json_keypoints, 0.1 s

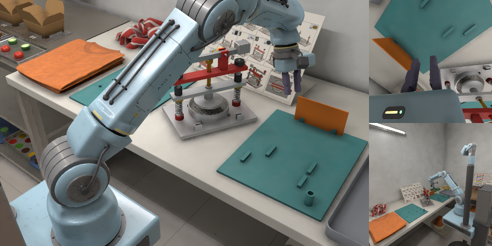R 631 -184 1024, -17 -31 -94, -89 45 1, 22. Base. Camera -245 -541 1580, 62 52 -59, 63 -78 -2
{"arm": {"points": [651.4, -147.1, 1136.2, 650.2, -193.3, 1023.5, 612.5, -174.1, 1024.0]}, "base": [0.0, 0.0, 0.000]}

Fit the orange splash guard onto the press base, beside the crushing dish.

{"arm": {"points": [664.5, -187.6, 1111.1, 674.5, -239.6, 1001.4, 633.3, -230.5, 1001.5]}, "base": [0.0, -0.1, 0.000]}
